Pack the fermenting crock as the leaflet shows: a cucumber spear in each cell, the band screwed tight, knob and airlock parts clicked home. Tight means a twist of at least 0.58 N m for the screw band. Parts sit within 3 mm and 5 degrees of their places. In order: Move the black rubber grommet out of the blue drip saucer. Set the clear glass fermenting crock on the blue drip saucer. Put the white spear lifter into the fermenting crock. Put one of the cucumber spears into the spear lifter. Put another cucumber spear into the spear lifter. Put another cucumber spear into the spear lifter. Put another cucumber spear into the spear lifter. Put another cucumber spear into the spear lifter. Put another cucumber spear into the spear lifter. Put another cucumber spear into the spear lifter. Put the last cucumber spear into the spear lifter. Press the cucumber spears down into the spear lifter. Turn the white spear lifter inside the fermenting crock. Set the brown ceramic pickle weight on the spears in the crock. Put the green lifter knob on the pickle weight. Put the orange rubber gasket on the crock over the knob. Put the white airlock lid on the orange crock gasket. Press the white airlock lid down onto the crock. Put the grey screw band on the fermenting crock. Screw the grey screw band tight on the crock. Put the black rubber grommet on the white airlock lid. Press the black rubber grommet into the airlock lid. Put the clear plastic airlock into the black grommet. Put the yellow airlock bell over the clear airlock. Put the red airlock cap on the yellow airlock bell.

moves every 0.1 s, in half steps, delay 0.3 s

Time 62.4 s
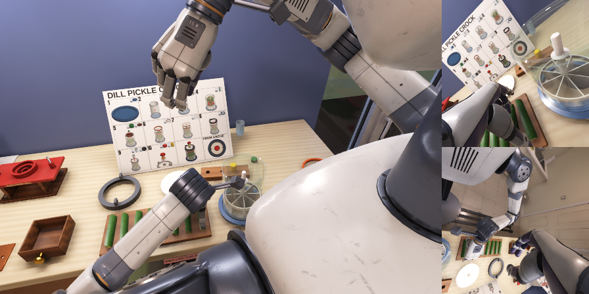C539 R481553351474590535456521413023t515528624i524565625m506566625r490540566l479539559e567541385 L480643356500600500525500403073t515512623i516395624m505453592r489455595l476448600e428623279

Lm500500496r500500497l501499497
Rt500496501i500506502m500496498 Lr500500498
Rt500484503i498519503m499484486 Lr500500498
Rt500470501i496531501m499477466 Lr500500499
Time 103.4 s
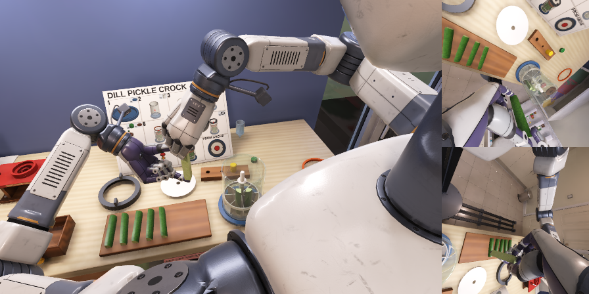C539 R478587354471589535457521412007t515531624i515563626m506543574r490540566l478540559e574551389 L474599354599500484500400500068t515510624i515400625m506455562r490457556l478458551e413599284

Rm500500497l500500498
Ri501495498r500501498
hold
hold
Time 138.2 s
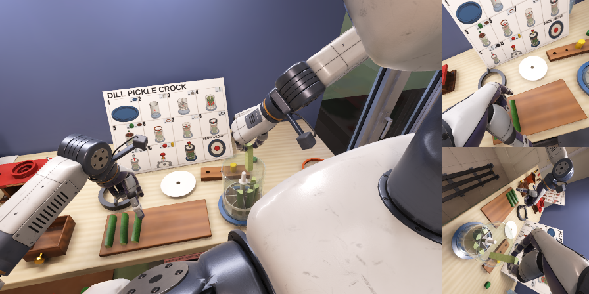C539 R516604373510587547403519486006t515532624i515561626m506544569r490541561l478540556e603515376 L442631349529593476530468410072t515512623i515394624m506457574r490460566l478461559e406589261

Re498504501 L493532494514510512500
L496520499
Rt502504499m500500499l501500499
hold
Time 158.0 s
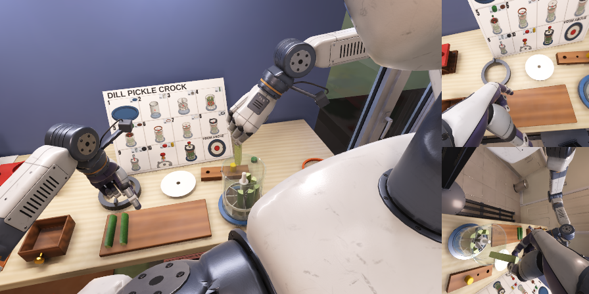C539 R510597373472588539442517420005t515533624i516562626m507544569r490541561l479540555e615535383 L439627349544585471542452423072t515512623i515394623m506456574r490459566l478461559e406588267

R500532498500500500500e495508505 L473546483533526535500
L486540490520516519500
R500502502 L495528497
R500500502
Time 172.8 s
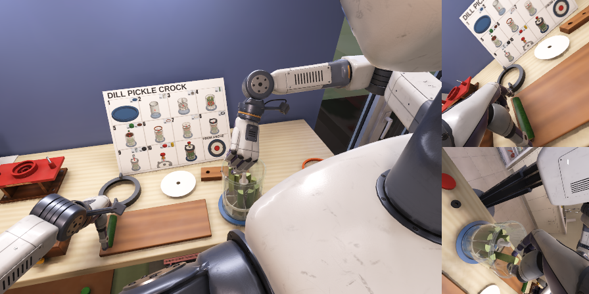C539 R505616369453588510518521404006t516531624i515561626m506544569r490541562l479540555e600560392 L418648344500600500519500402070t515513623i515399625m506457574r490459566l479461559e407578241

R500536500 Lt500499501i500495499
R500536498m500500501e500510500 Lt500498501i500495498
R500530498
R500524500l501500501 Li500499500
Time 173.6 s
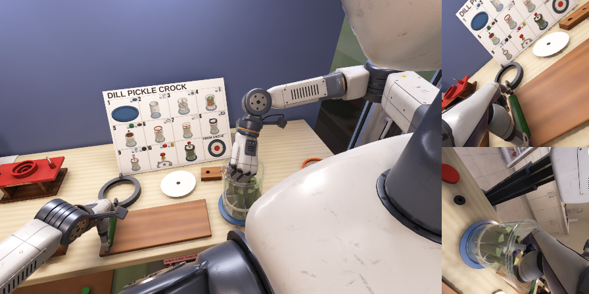C539 R505627368453588510518521404006t515531624i515561626m506544571r490541562l479539557e599565392 L418651344500600500519500402072t515511623i515393623m506457574r490459566l479461559e407579242

hold
hold
hold
R500498502
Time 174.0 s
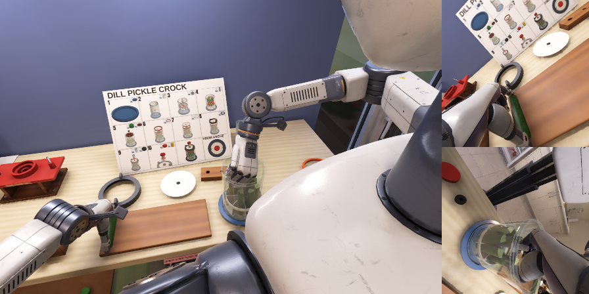C539 R506629368453588510518521404007t514530625i515560626m506544571r490541563l479539557e599566392 L418651344500600500519500402072t515512623i515396624m506457574r490459566l479461559e407579242

R501498504500506500500
R503498505500510502500
R505502505500508502500
hold
hold
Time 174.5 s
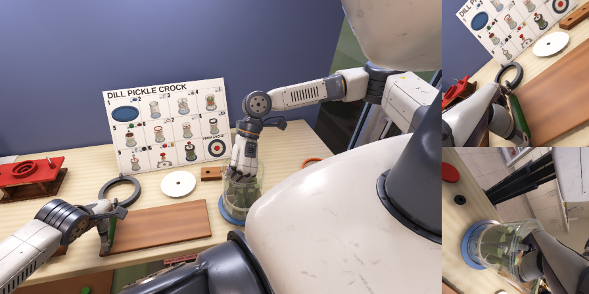C539 R506629369453588512515521403007t514530625i515560626m506544571r490541563l479539557e600566392 L418651344500600500519500402072t515513623i515396624m506457574r490459566l479461559e407579242

R500502500t501503499i500498499
hold
hold
hold
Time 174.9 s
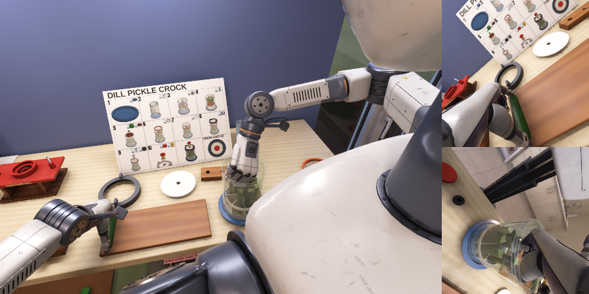C539 R506629369453587512513521403007t514531625i515561626m506544571r490541563l479539557e601566392 L418651344500600500519500402072t515513623i515396624m506457574r490459566l479461559e407579242

hold
Rt500501500i500498500
Rt500501500i500499500
R502496500t500499500i500501500
R501484502
R500462502
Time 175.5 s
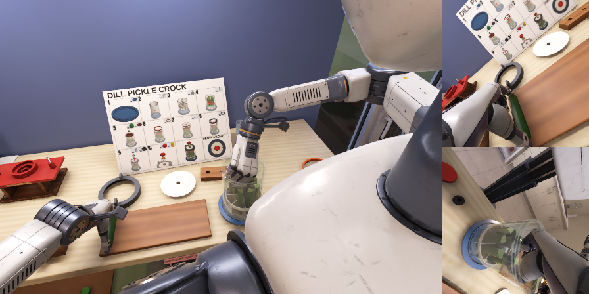C539 R506629369453587512513521403007t515531624i515561626m506544571r490541563l479539557e601566392 L418651344500600500519500402072t515513623i515396624m506457574r490459566l479461559e407579242

R500430500e504466499
R501414494498486500500i499502500m500500502r500500502l500500501e498460500
R506422483496458499500l500500502e479470501
R510444476496434501500i500501500m500500502r500500502e460488503
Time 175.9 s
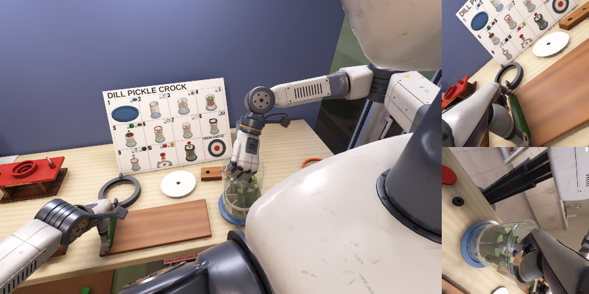C539 R506622369453587512513521403008t515530624i516562625m506544571r490541563l479539557e602563391 L418651344500600500519500402072t515513623i515396624m506457574r490459566l479461559e407579242

R508462475496428501500m500500502e454498503
R507476481496438501500r500499501e458498502
R504486484496456499500
R502490490498474500500
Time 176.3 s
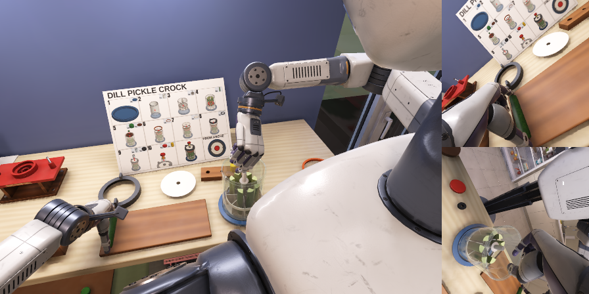C539 R508610365451587496542519411008t515530624i515563625m507544573r490541565l479539559e599559392 L418650344500600500519500402072t515513623i515396624m506457574r490459566l479461559e407579242

hold
hold
hold
hold
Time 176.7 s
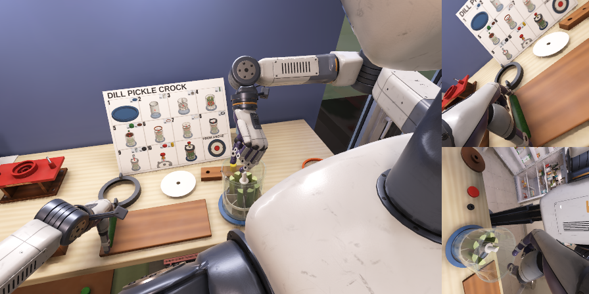C539 R508607362454587481564518425008t515530624i515563625m507544574r490540566l479539559e592559392 L418651344500600500519500402072t515513623i515396624m506457574r490459566l479461559e407579242

R500506498
R500538498
R502572499e498536501
R502582500e500536502
R502566500
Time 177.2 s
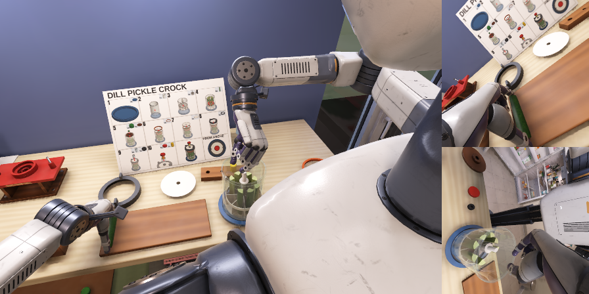C539 R508608362454587481564518425008t515530624i515563625m507544574r490540566l479539559e592559392 L418651344500600500519500402072t515513623i515396624m506457574r490459566l479461559e407579242

R500542500
R500524500
R500512500
R500508500
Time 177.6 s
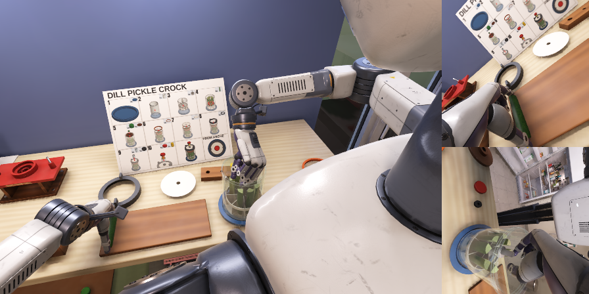C539 R509622362455587481564517425008t515530624i515563625m507544574r490540566l479539559e592566392 L418651344500600500519500402072t515513623i515396624m506457574r490459566l479461559e407579242

R500506498
R501506496i499502500
hold
R500504498500498500500i499504501
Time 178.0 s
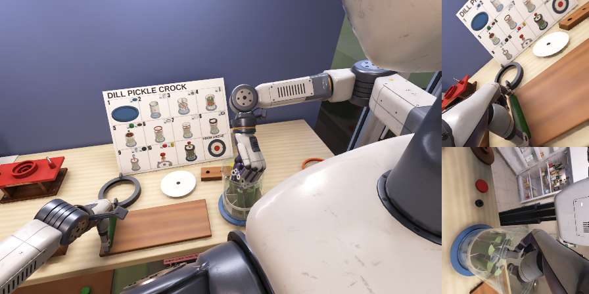C539 R509624362454587481564517425007t515530624i515562625m507544574r490540566l479539559e592568392 L418650344500600500519500402071t515513623i515396624m506457574r490459566l479461559e407579242

R498504500500488500500r500501501
R496504499500480500500i499505501
R494504499500474500500i499505501
R492504498500472500500e469498499
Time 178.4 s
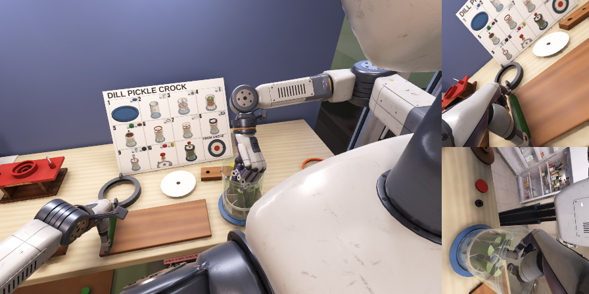C539 R509624361455587480566517427007t515530624i515561625m507544574r490540566l479539559e591568392 L418651344500600500519500402071t515513623i515396624m506457574r490459566l479461559e407579242

R493504496500472498500i499505501e467494498
R495504497502474499500i499505502e466492498
R497504497502482500500i499505502r499500500
R498506500
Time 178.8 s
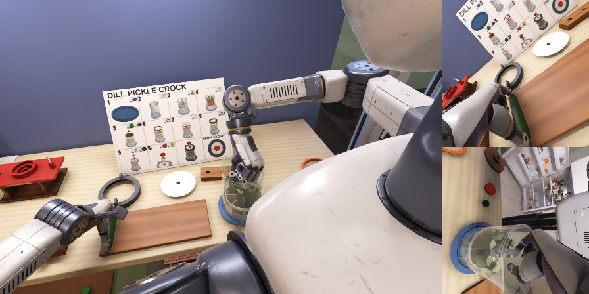C539 R508624361458587472577517438008t515530624i515562625m507544574r490540566l479539559e587568392 L418650344500600500519500402071t515513623i515396624m506457574r490459566l479461559e407579242

R499506504i499505501
R500508508
hold
Rr501500500
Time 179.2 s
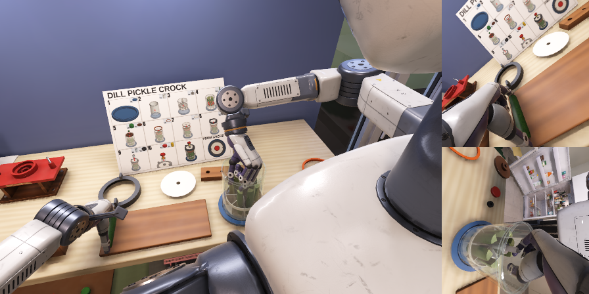C539 R508624360461587469583518446008t515530624i515563626m507544574r490540566l479539559e583567392 L418651344500600500519500402071t515513623i515396624m506457574r490459566l479461559e407579242

R498506500500494498500
R498506500500486498500
R498506500500482500500
R498506500500484500500
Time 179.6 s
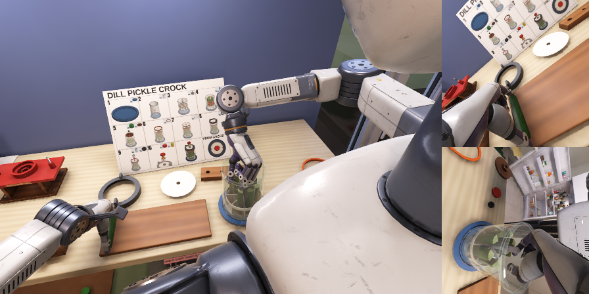C539 R508624361461587469583517447009t515530624i515564626m507544574r490540566l479539559e583567392 L418650344500600500519500402071t515512623i515396624m506457574r490459566l479461559e407579242

R498506500500490500500
hold
R499506498502498500500
R497506495i500504500
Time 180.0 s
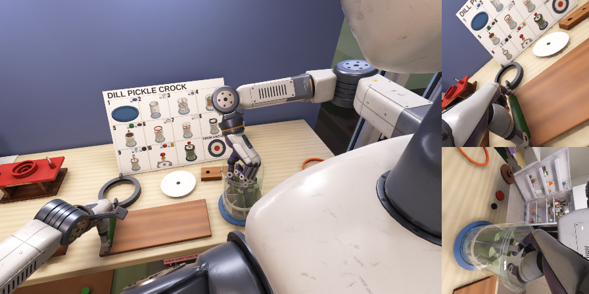C539 R507624361465587465588517455009t515530624i515564626m507544574r490540566l479539559e580567391 L418651344500600500519500402071t515512623i515396624m506457574r490459566l479461559e407579242

hold
Ri500504500
R500504498
R500498498
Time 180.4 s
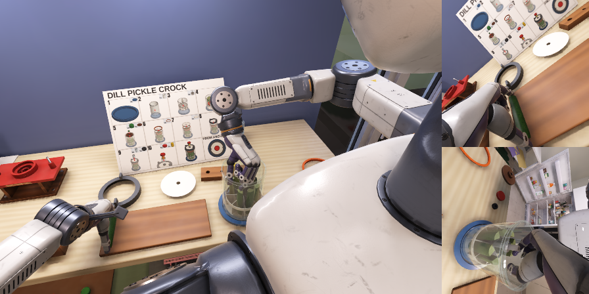C539 R507624361466587465588517457009t515530624i515564625m507544574r490540566l479539559e579567391 L418650344500600500519500402071t515512623i515396624m506457574r490459566l479461559e407579242

R500484500i500503501
R500462500
R500424500i500498500e500458500
R500400500i500496499e502442499
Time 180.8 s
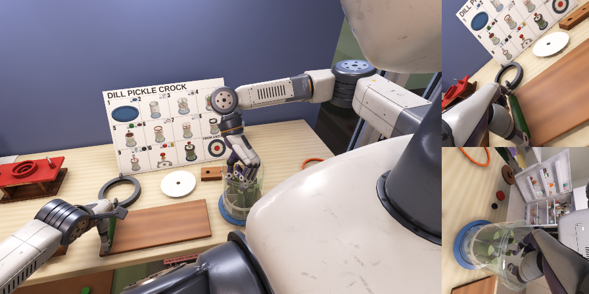C539 R507624360466587465588517457010t515530624i515566625m507544574r490540566l479539559e579567391 L418651344500600500519500402071t515513623i515396624m506457574r490459566l479461559e407579242

R500426500
R499470498i500498500
R498496500
hold
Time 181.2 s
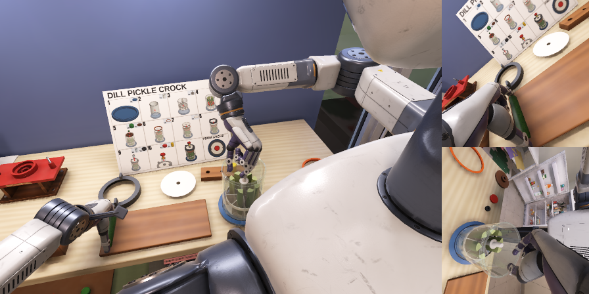C539 R507609360465587465588518457009t515530624i515565625m507544574r490540566l479539559e579560391 L418651344500600500519500402071t515512623i515396624m506457574r490459566l479461559e407579242

hold
R504500501495514503500
R507502504492528506500
R511502507490536508500
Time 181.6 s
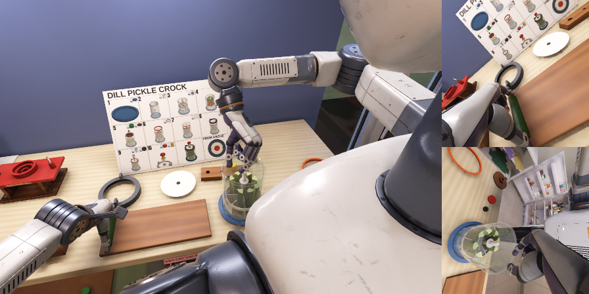C539 R507607360466587465588517457009t515530624i515564626m507544574r490540566l479539559e579558391 L418651344500600500519500402071t515512623i515396624m506457574r490459566l479461559e407579242

R511502507490538508500e557508504
R509502506490538506500e557506502
R507508504492534506500
R504540501495522505500
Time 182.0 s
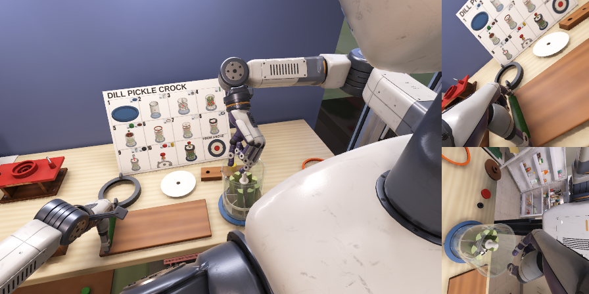C539 R508607361456584468578518441009t515530624i515564626m507544574r490540566l479539559e586561392 L418651344500600500519500402071t515512623i515396624m506457574r490459566l479461559e407579242

R502572500
R500580500e500538500
R500566502
R500542500
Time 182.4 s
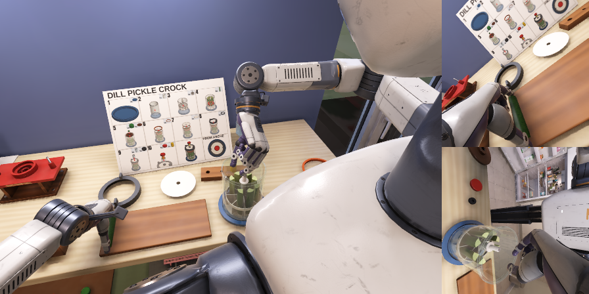C539 R509612362447581474564518426009t515530624i515564626m507544574r490540566l479539559e595563392 L418650344500600500519500402071t515512623i515396624m506457574r490459566l479461559e407579242

R500524498
R500514500
R500510500
hold
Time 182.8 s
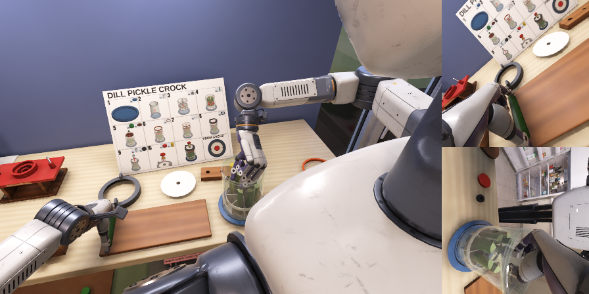C539 R509623362447581473564517426009t515530624i515564626m507544574r490540566l479539559e595570392 L418651344500600500519500402071t515512623i515396624m506457574r490459566l479461559e407580242

R500508502
Ri500502500
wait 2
R500504502i499503501
hold
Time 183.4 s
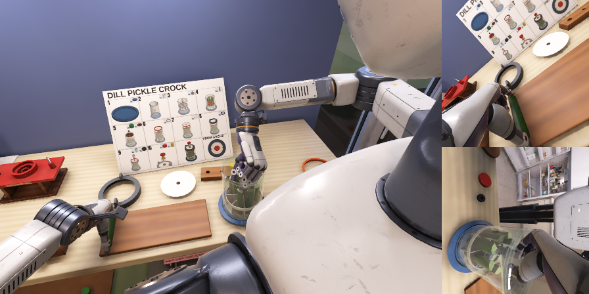C539 R509624362447581473565517426008t515530624i515562625m507544574r490540566l479539559e595571392 L418650344500600500519500402071t515512623i515396624m506457574r490459566l479461559e407580242

R498502500
R497502497
R495502495
R497502495i499503501
hold
R499504498500498500500
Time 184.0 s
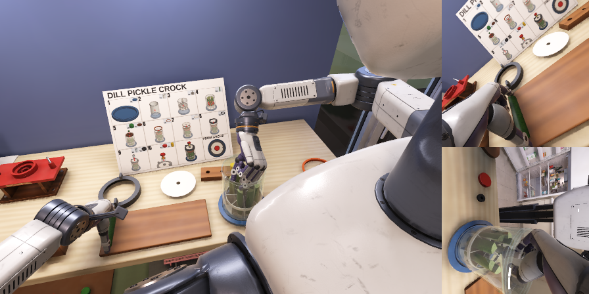C539 R508624362447581473565517426008t515530624i515563625m507544574r490540566l479539559e595571392 L418651344500600500519500402071t515512623i515396624m506457574r490459566l479461559e407580242

R498504500500488500500i500502500
R496504501500478500500
R494504501500472500500
R492504500500470500500
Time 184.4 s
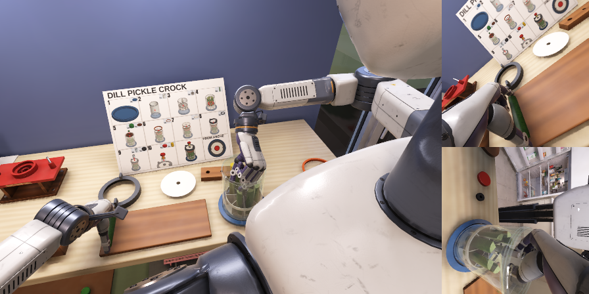C539 R508624361447581473565518426009t515530624i515564626m507544574r490540566l479539559e594571392 L418650344500600500519500402071t515512623i515396624m506457574r490459566l479461559e407580242

R492502500500470500500e461494499
R494502501500470498500
R496502499500480498500
hold
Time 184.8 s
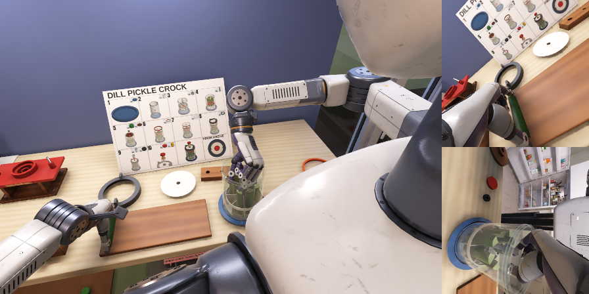C539 R507624361452580464576517438008t515530624i515563625m507544574r490540566l479539559e589572392 L418651344500600500519500402071t515512623i515396624m506457574r490459566l479461559e407580242

Ri500502501
hold
hold
hold
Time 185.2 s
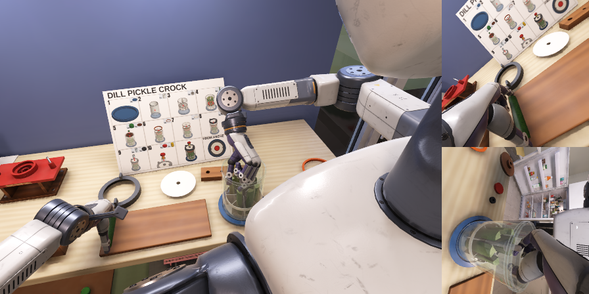C539 R507624360459581458584517449009t515530624i515564625m507544574r490540566l479539559e583571392 L418651344500600500519500402071t515512623i515396624m506457574r490459566l479461559e407580242

R500504502
R501504504i500501500
R502504507
R502504507
R501500506
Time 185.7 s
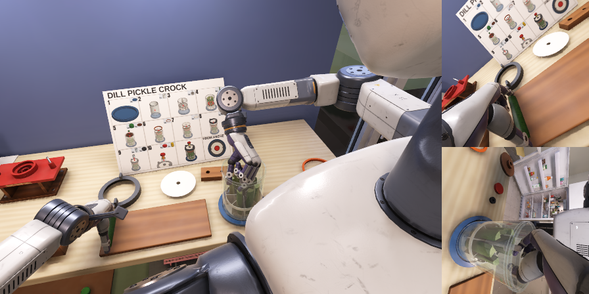C539 R507624361459581458584517449009t515530624i515564626m507544574r490540566l479539559e583571392 L418651344500600500519500402071t515512623i515396624m506457574r490459566l479461559e407580242

R501496504502500500500
R500488502
R500482500
R500486500i500499500
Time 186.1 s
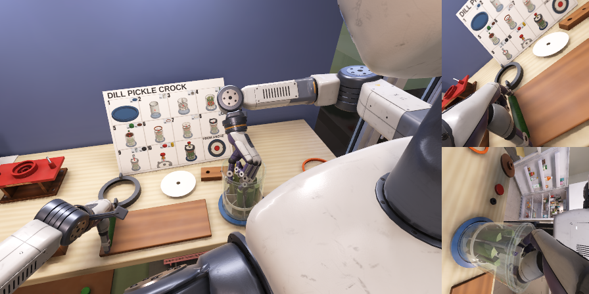C539 R507624362459581458584517449009t515530624i515565626m507544574r490540566l479539559e584571392 L418651344500600500519500402071t515512623i515396624m506457574r490459566l479461559e407580242

hold
hold
hold
L500492500
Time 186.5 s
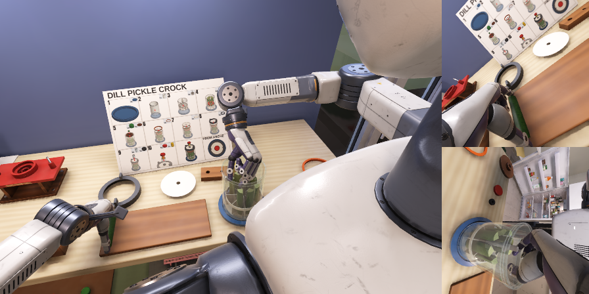C539 R507621362458581459584517449009t515530624i515564626m507544574r490540566l479539559e584570392 L418651344500600500519500402071t515512623i515396624m506457574r490459566l479461559e407580242

L500478500
L498460500
L496450499
hold
L499492498
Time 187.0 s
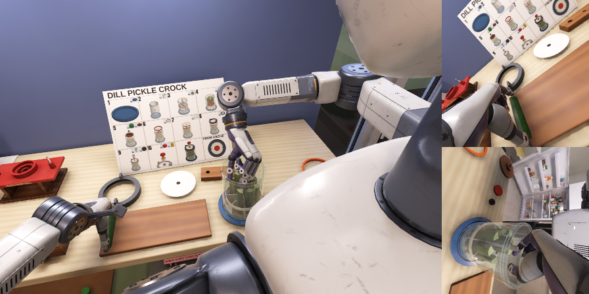C539 R507621362458581459584517449009t515530624i515564626m507544574r490540566l479539559e584570392 L418648344500600500519500402071t515512623i515396624m506457574r490459566l479461559e407579241

L500506500
hold
hold
L500500500
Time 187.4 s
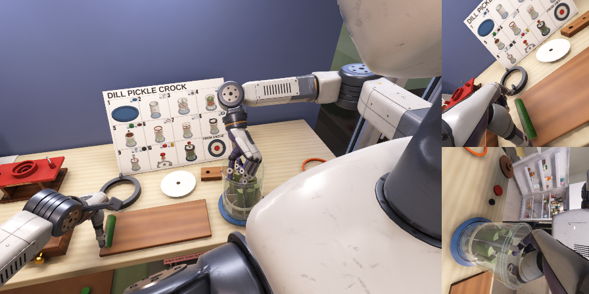C539 R507621362458581459584517449009t515530624i515564626m507544574r490540566l479539559e584570392 L418643343500600500519500402071t515512623i515396624m506457574r490459566l479461559e406576240

hold
L500504500
L498512500
L500522500
L500528500
L500530500
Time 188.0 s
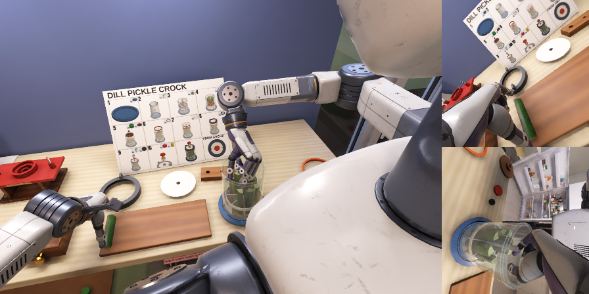C539 R507621362458581459584517449009t515530624i515564626m507544574r490540566l479539559e584570392 L417644344500600500519500402071t515512623i515396624m506457574r490459566l479461559e406576240

L498526500
L500518500
hold
hold
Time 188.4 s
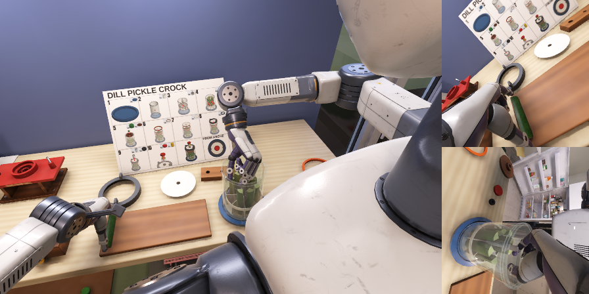C539 R507621362458581459584517449009t515530624i515564626m507544574r490540566l479539559e584570392 L417649344500600500519500402071t515512623i515396624m506457574r490459566l479461559e407579241

hold
Lt500493501i500505501
hold
R500492500 L500494500t500496501i500501500
R500478500 L500482500498500500500t500491503i500503501m500500499r500500499
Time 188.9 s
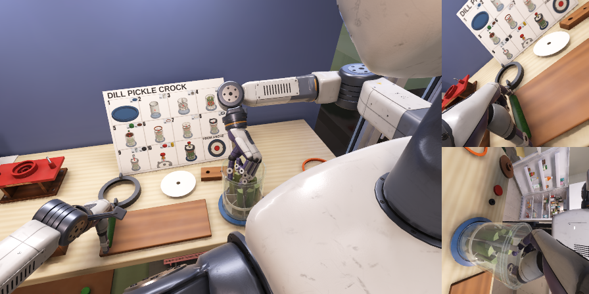C539 R507621362458581459584517449009t515530624i515564626m507544574r490540566l479539559e584570392 L417650344500600500519500402071t515512623i515396624m506457574r490459566l479461559e407579241

R500452500500504500500 L509464504492494492500t500486505i500507502m500500497r500500497l500500497
R499422498500510500500 L529450509480484481500t500486504i500509502l501500497
R495404495500530498500 L550440516469474468500t500491502i500509502m500500497r500500497
R488402491503556495500e537434499 L565434520459466457500m500500497r500500497l501499498
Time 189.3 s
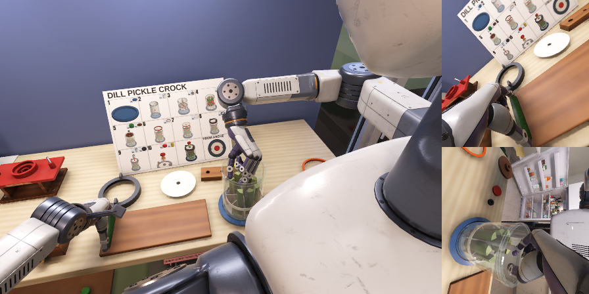C539 R507619362458581459584517449009t515530624i515564626m507544574r490540566l479539559e584569392 L417648344500600499520499402064t515508624i515401626m506457574r490459566l479461559e407579241

R503524503500490502500e494512501 L486514497508508508500t500507498i500496498m500500503r500500503l500500503
Re477540501 L462540489524522527500t500507498i500493498
R504550501496472501500 Lt500505498i500493498
Lt500500499i500494498
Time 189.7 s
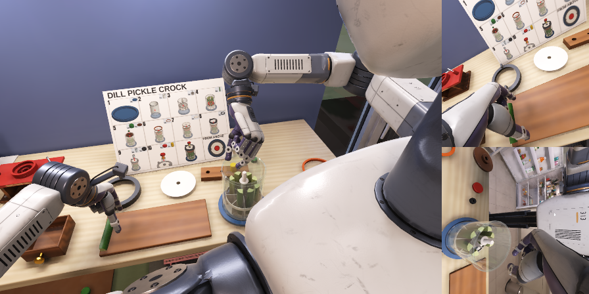C539 R505601361451582471571517432009t515530624i515564626m507544574r490540566l479539559e588561392 L428637346523596483533476409048t515496627i515410628m506457570r490459562l479460556e406584250

Lt500498499i500495498
Lt500497500i500495498
Lt500496500i500491498
Lt500495500
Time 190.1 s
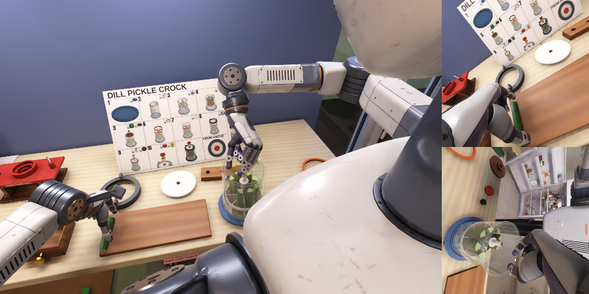C539 R506610362457581461582517445009t515530624i515564626m507544574r490540566l479539559e585565392 L421643344508599493525491404055t515501625i515407627m506457574r490459566l479461559e406581244

hold
Lt500496500
Lt500496500
Lt499496500
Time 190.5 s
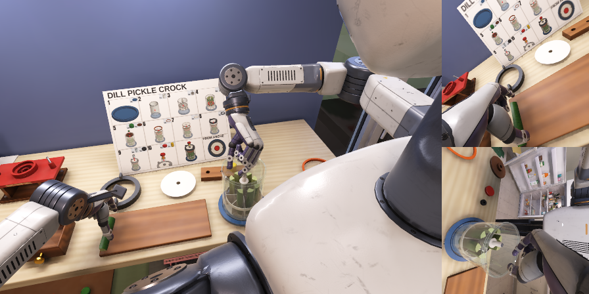C539 R507610362457581461582517445009t515530624i515564626m507544574r490540566l479539559e585565392 L421643344508599493525491404053t516496625i515400626m506457574r490459566l479461559e406581244

Lt499496500
Lt500496500
Lt500497500
Lt500497500
Lt500497500
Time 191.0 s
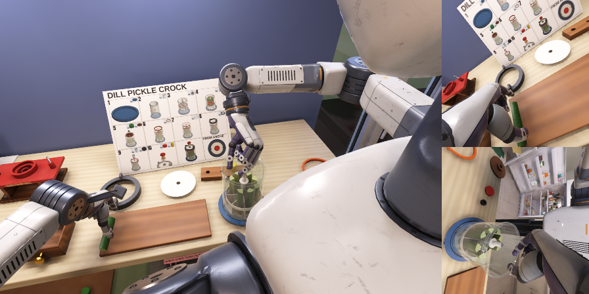C539 R507610362457581461582517445009t515530624i515564626m507544574r490540566l479539559e585566392 L421643344508599493525491404047t515490625i515399625m506457574r490459566l479461559e406580244

Lt500497500
hold
Lt500498500
Lt500498500
Lt500499500i500503501
Lt500502500i500501500
Lt500498500i500504500
Lt500498500i500502500
Lt500506500i500502499
